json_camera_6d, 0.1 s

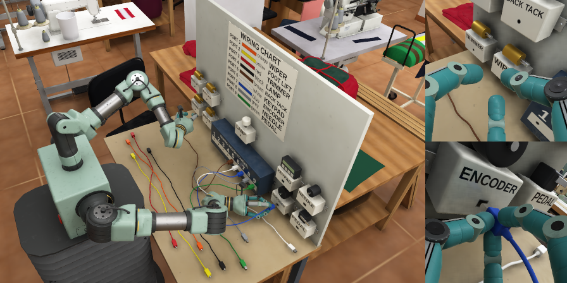R 234 275 1510, 99 6 -10, -12 66 -74, 9, tips 0 -11 145, 14 3 144, -12 3 143. L -105 -117 1699, 24 -44 86, 80 -41 -43, 24, tips 0 14 146, 20 -12 146, -20 -11 146. Base. Camera 1287, 2 -74 -68
{"right": {"position": [0.234, 0.275, 1.510], "rotation": [-0.018, -0.746, -0.666, -0.115, 0.663, -0.739], "gripper": 0.009, "thumb": [0.000, -0.011, 0.145], "index": [0.014, 0.003, 0.144], "middle": [-0.012, 0.003, 0.143]}, "left": {"position": [-0.105, -0.117, 1.699], "rotation": [-0.549, -0.797, -0.253, 0.800, -0.414, -0.435], "gripper": 0.024, "thumb": [0.000, 0.014, 0.146], "index": [0.020, -0.012, 0.146], "middle": [-0.020, -0.011, 0.146]}, "base": [0.000, 0.000, 0.000]}

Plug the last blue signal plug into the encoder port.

{"right": {"position": [0.237, 0.275, 1.512], "rotation": [-0.017, -0.746, -0.666, -0.114, 0.663, -0.740], "gripper": 0.000, "thumb": [0.000, -0.004, 0.142], "index": [-0.008, -0.003, 0.132], "middle": [0.009, -0.002, 0.131]}, "left": {"position": [-0.105, -0.117, 1.699], "rotation": [-0.549, -0.797, -0.252, 0.800, -0.414, -0.434], "gripper": 0.024, "thumb": [0.000, 0.014, 0.146], "index": [0.020, -0.011, 0.146], "middle": [-0.019, -0.011, 0.146]}, "base": [0.000, 0.000, 0.000]}
